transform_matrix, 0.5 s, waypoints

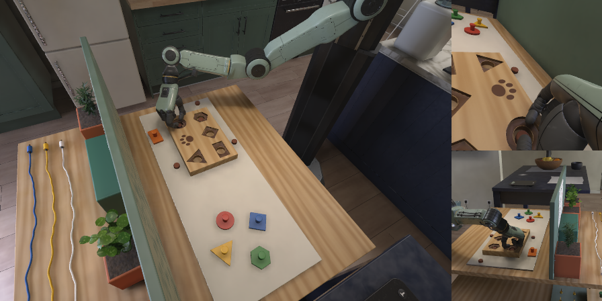R 590 -425 43, -6 25 -97, 98 22 0, 10, tips 22 34 129, 24 74 131, 8 52 83, -14 50 73. Base. Camera 1073 103 748, -54 -32 -78, -57 82 6
matrix: -0.209 0.976 -0.055 0.590 0.945 0.216 0.246 -0.425 0.252 -0.001 -0.968 0.043; gripper: 0.010; thumb: 0.022 0.034 0.129; index: 0.024 0.074 0.131; middle: 0.008 0.052 0.083; ring: -0.014 0.050 0.073
base: 0.000 0.000 0.000

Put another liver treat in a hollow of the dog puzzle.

matrix: -0.646 0.762 0.053 0.681 0.763 0.646 0.018 -0.352 -0.021 0.052 -0.998 0.061; gripper: 0.024; thumb: 0.022 0.026 0.128; index: 0.023 0.086 0.131; middle: 0.008 0.052 0.089; ring: -0.014 0.049 0.079
